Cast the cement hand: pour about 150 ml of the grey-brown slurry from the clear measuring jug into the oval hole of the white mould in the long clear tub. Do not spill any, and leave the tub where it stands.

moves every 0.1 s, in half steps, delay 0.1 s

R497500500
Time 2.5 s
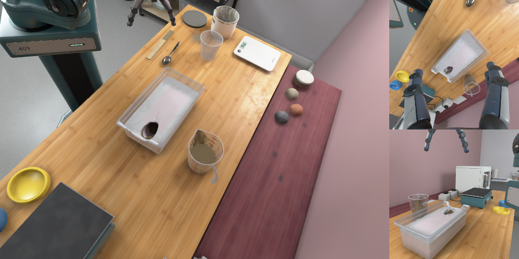C561 R484612397500600500597500526106t500437622i510562623m490562623e427550407

R497504500
R497518500e506518500
R497534500e506536500
R497546500e506544500
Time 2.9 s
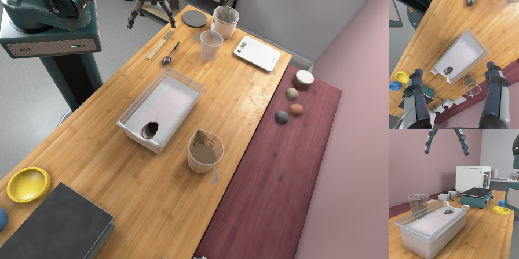C561 R484616397500600500597500526106t500437622i510562623m490562623e427553407

R497548500e506542500
R497544500e504542499
R497538500e504542499
R497530500e503542500
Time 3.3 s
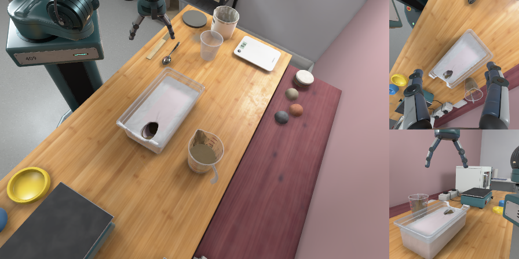C561 R484626397500600500597500526106t500437622i510562623m490562623e427562407

R497514500e504528502
hold
hold
hold
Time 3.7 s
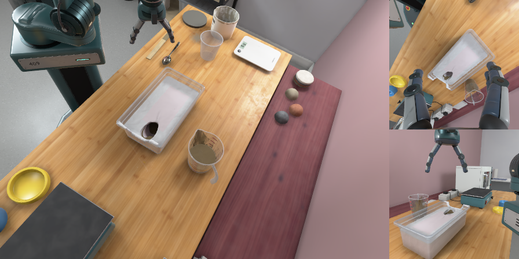C561 R484628397500600500597500526106t500437622i510562623m490562623e427566407

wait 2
Rt500495498i500505498m500505498
Rt500485492i500515492m500515492
Rt500476484i500525484m500525484
Rt500476480i500526480m500526480
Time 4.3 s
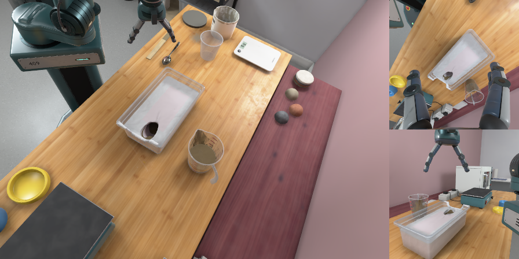C561 R484628397500600500597500526106t500424616i510575617m490575617e427566407

Rt500483484i500518484m500518484
hold
hold
hold
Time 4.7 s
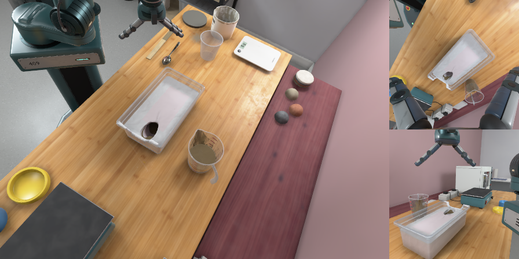C561 R484628397500600500597500526106t500407600i510591603m490591603e427566407

Rt500499499
R502502493499500498500
R512506474493500495500
R525510446486502491500
R537514417478500487500
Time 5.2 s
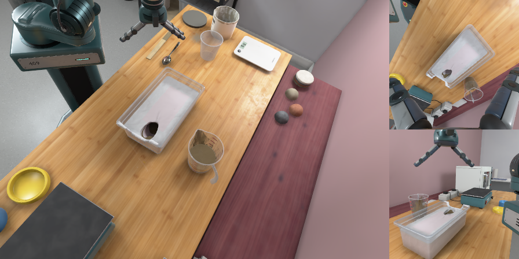C561 R487629391503600495597498525106t500407600i510591603m490591603e429566406

R549518388471498483500e529506464
R557518362465496478500e532508451
R560516341458492476500e533512444
R561514327454484474500e535518437
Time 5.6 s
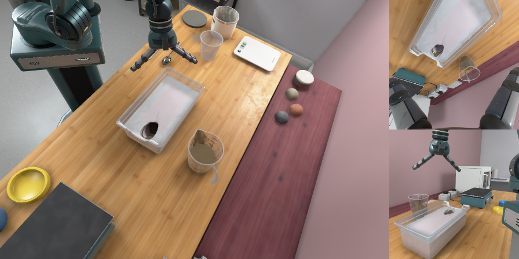C561 R499633362517594471595492530106t500407599i510592603m490592603e436568396

R560514323452476476500e533522429
R555514327452468476500e528528420
R549518337453460477500e520534413
R542524357456452480500e513538412
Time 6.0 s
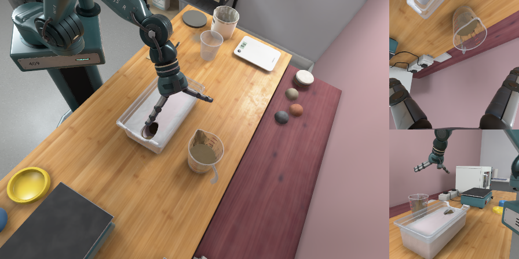C561 R512637324540575448584492553106t500407599i510592603m490592603e441574379

R535532385463444482500e506542410
R525540417471440485500e499546413
R515546447478438487500e491550417
R505550472484436488500e485552422
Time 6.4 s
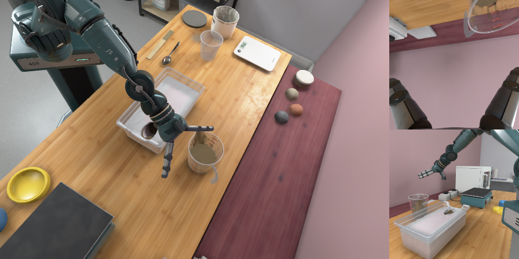C561 R519646304568559456554500584106t500407599i510592603m490592603e441583360

R492552494488438486500e481552429
R479550510494442487500
R470546521498448489500
R464542526501454489500
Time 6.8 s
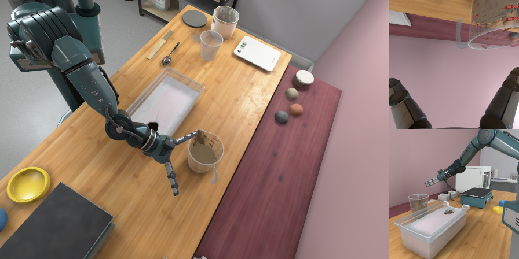C561 R516657305585551486515502599106t500407599i510592603m490592603e436593347

R463534527502462490500
R466526525503470492500
R473518521503478495500
R482510513503486497500
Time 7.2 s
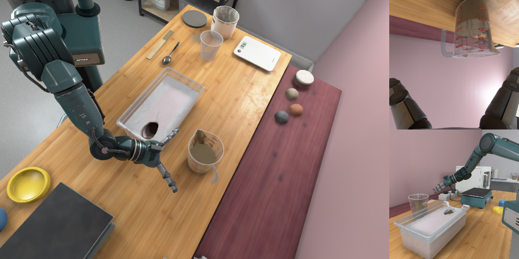C561 R510663311589546507492501600106t500407599i510592603m490592603e432599341

hold
R496500501500498500500
hold
hold
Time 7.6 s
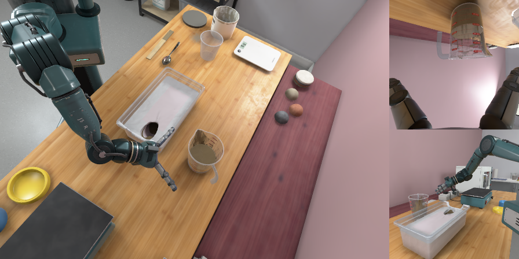C561 R509664311588546510489500599106t500406599i510592603m490592603e432600340

R497496503
hold
R498500504t500506506i500495505m500495505
R501506504t500512511i500489509m500489509
R504512505500498500500i500490508m500490508
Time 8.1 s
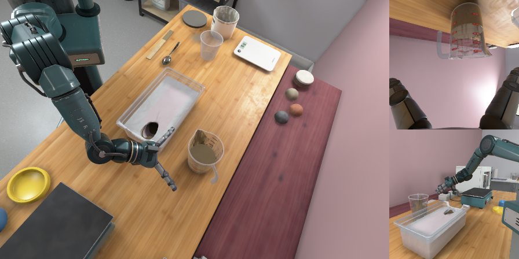C561 R509664312588546510489500599106t500410603i510589606m490589606e432600340

R511522506500494500500i500494503m500494503
R516530510500492500500
R519532513500492500500i500500498m500500498
R519532513499490498500t500503501i500493503m500493503
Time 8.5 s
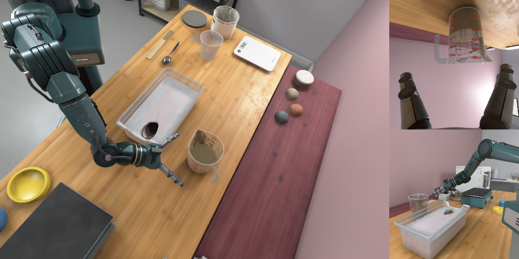C561 R512670313588546514484500599106t500420612i510579613m490579613e436607339

R520528514499488498500t500506504i500494504m500494504
R522524516500488500500t500505504
R522520516500488500500t500504503i500497503m500497503
R520516517500488500500t500504503i500497502m500497502
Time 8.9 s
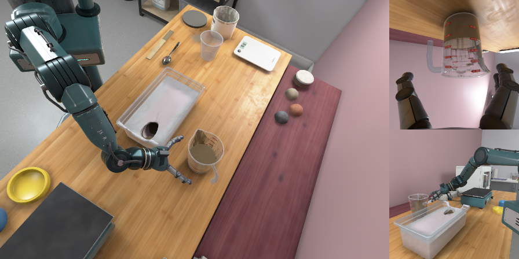C561 R518676316586546522476500597106t500424615i510574616m490574616e440616339

R520512517500488500500t500505503i500496502m500496502
R520510517500490500500t500502501i500498501m500498501
R519512515500492500500t500504502i500496502m500496502
R519512518499492498500t500499500i500501500m500501500
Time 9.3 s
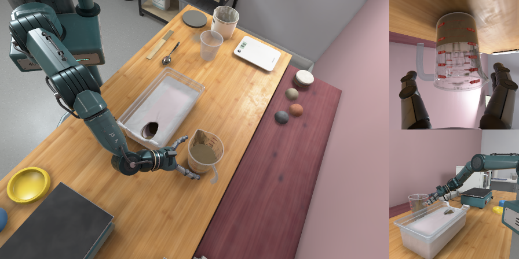C561 R523680319584546529468500595106t500428617i510571618m490571618e443623340

R519510518t500503502i500499501m500499501
R517508517t500499499i500501499m500501499
R516508515500502500500
R515508514500506500500t500498499
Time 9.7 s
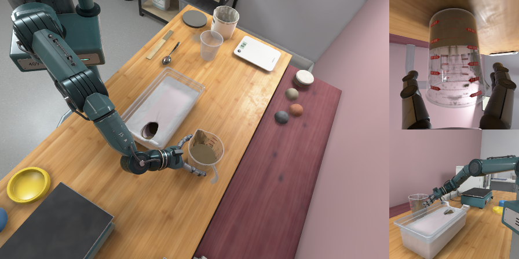C561 R528682322583545531465500594106t500429618i510570619m490570619e446628342

R513508512500510500500i500501500m500501500
R511506509500510500500t500503502i500498502m500498502
R505502506500508500500t500505503
R502500506t500506503i500495503m500495503
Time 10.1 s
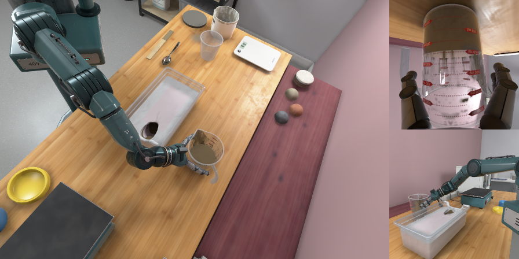C561 R531684324585546526471500596106t500429618i510570619m490570619e448626344

Rt500504503i500495503m500495503
Rt500503502i500495503m500495503
Rt500498499i500495503m500495503
Ri500494501m500499500
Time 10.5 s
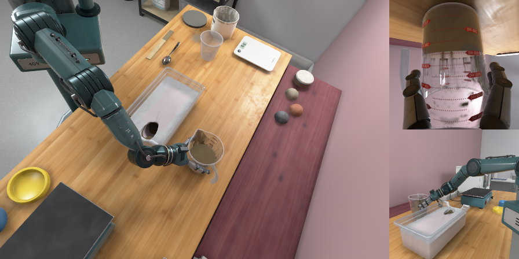C561 R531684324585546525472500596106t500433621i510565622m490566622e448626344

Ri500494501
Ri500495500
Ri500495500
Ri500495500m500501500
Ri500498500m500502500
Rt500515506i500492502m500493502
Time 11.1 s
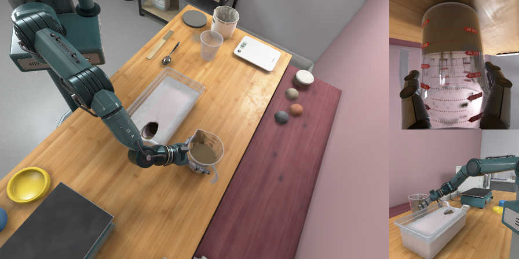C561 R531685324585546525472500596106t500431619i510557623m490566621e448626344

Rt500530509i500481504m500481506
Rt500542507i500469503m500470506
Rt500537505i500466502
Rt500538502i500462499m500472505
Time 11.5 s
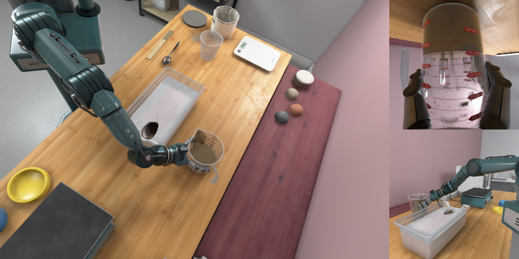C561 R531684324585546525472500596102t500441623i510556624m490559623e448626344

R498496504
R498490504
R497478503
R494462502
R493446501
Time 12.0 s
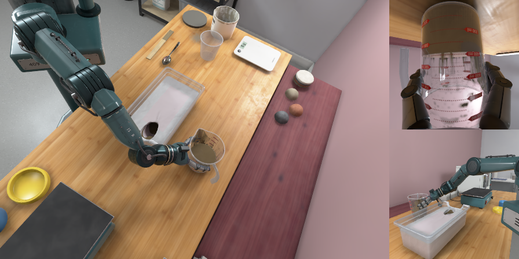C561 R532681324585546525472499596102t500441623i510555623m490559624e448623344

R489430502499502498500
R484418503500504500500
R477412501500508500500
R469414504497514497500
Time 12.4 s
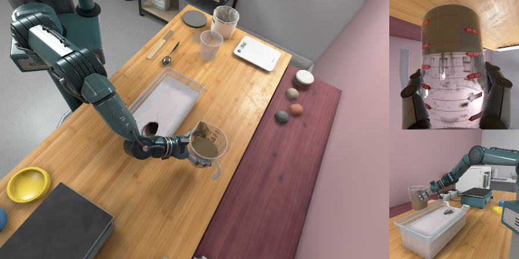C561 R529666324586546522476500597102t500441623i510555623m490559624e444607345

R459422504488518495500e456422520
R452436502478518493500
R449454502474518491500
R451468505472516492500t500537503i500462500m500474505
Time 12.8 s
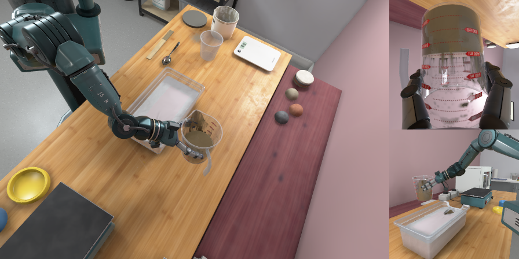C561 R520653324590544503490514598102t500441623i510555623m490559624e434591351

R454478505468514494500
R452484502468512494500
R449488502469512495500
R444490503468512496500
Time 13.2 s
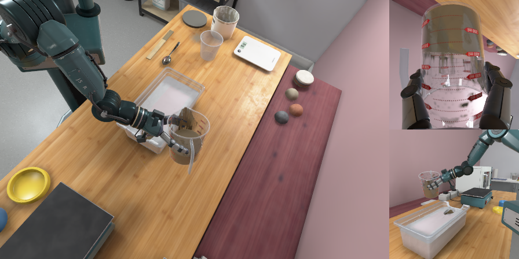C561 R510650324591539484501537593102t500441623i510555623m490559624e426584356

R440496502465512496500t500541501i500466500m500470505
R436502500466510498500
R431510500467510499500
R431516500469508498500
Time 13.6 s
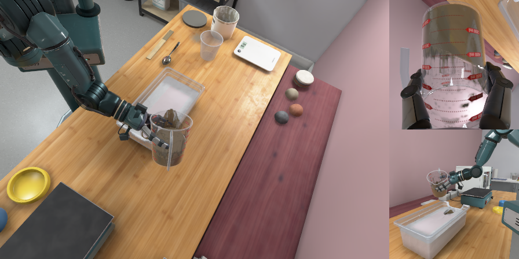C561 R496651324589532467509558581101t500442623i510556623m490560623e422582358

R436520500477504498500
R445520501486502499500
R456518501490502498500
R469514501
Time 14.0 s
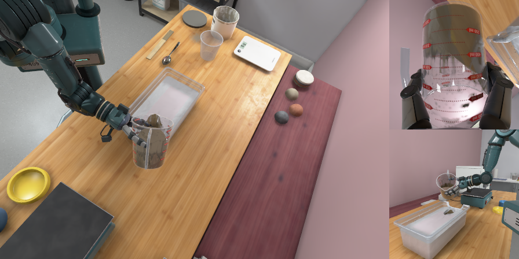C561 R484656324588527461511568573101t500443623i510557622m490560623e421585356

R480508502
R486504502
R491500502497500500500
hold
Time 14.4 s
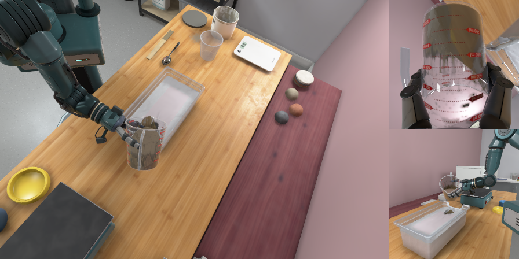C561 R482658324588527461511568572101t500443623i510557622m490560623e420587354

hold
hold
hold
hold
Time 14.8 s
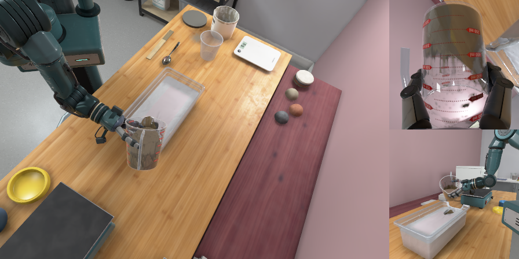C561 R482658324588527461511568572101t500443623i510557622m490560623e420587354

R494494502
hold
R495494504
hold
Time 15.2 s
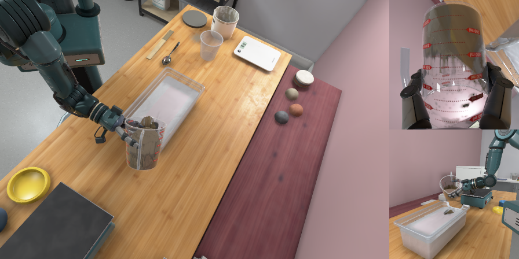C561 R481658324588527461511568572101t500443623i510557622m490560623e420586354

hold
hold
hold
hold
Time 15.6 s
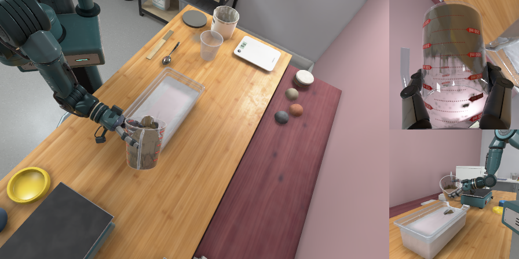C561 R481658324588527461511568572101t500443623i510557622m490560623e420586354

hold
hold
hold
hold
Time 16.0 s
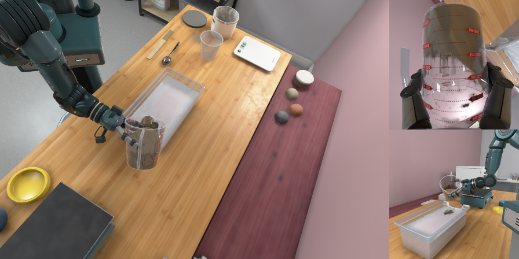C561 R481658324588527461511568572101t500443623i510557622m490560623e420586354

hold
hold
hold
hold
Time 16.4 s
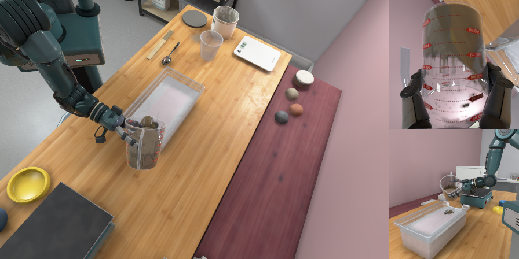C561 R481658324588527461511568572101t500443623i510557622m490560623e420586354

hold
hold
hold
hold
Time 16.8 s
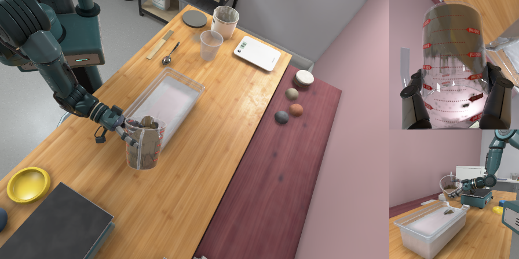C561 R481658324588527461511568572101t500443623i510557622m490560623e420586354

hold
hold
hold
hold
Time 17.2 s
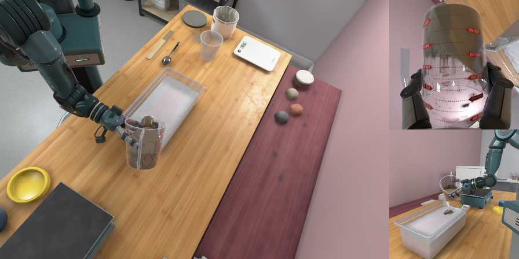C561 R481658324588527461511568572101t500443623i510557622m490560623e420586354

hold
hold
hold
hold
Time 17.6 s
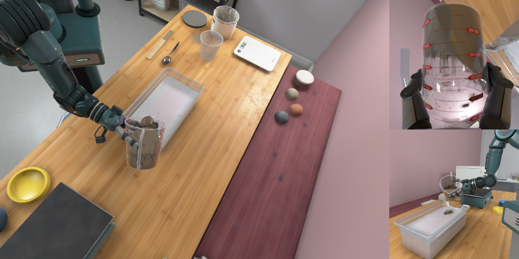C561 R481658324588527461511568572101t500443623i510557622m490560623e420586354

hold
hold
R494498500490494495500
R494502500485490492500
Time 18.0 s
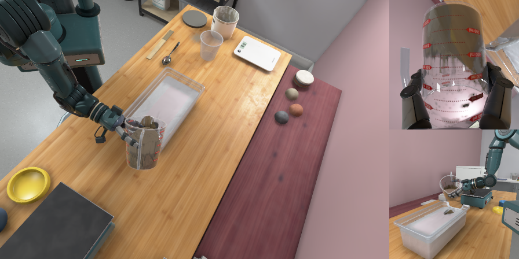C561 R481658324589525462511570571101t500443623i510557622m490560623e420588353

R495504497482494495500
R496502498482498497500
R496500498483500499500
R497496497483500499500
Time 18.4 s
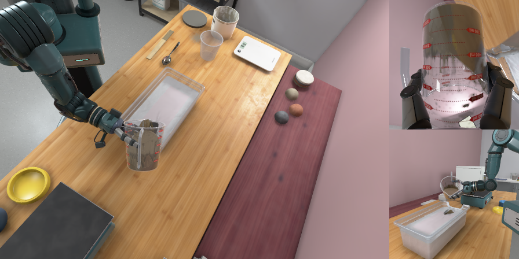C561 R481659323591519462510578562101t500443623i510557622m490560623e422592351

R497494497486500499500
R497494497490500498500
R497496500493500498500
R497496503494500500500
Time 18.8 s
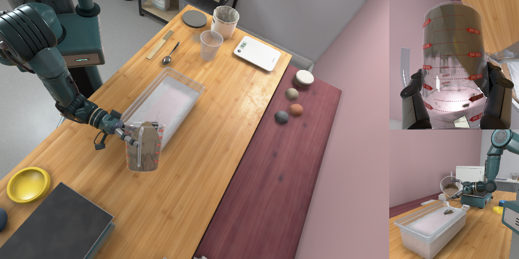C561 R481659322591515461511582556101t500443623i510557622m490560623e422594350

R495494504494500500500
hold
R497496503497500500500
hold
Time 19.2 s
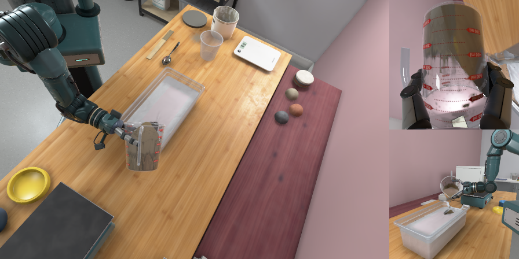C561 R481659322591515460510583555101t500443623i510557622m490560623e422594350

R497494503497500500500
R497494503496500498500
hold
R497496503497500500500
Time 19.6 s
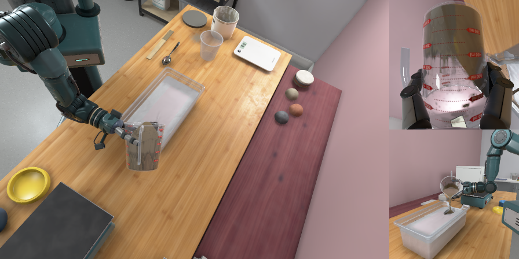C561 R481659323591514460510584553101t500443623i510557622m490560623e423594351

R497494503497500500500
hold
R497494503496500498500
hold
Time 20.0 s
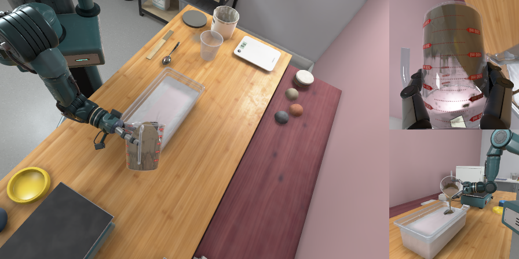C561 R481659323591514460510585552101t500443623i510557622m490560623e423594351

hold
R497496503497500500500
hold
R497496503496500498500
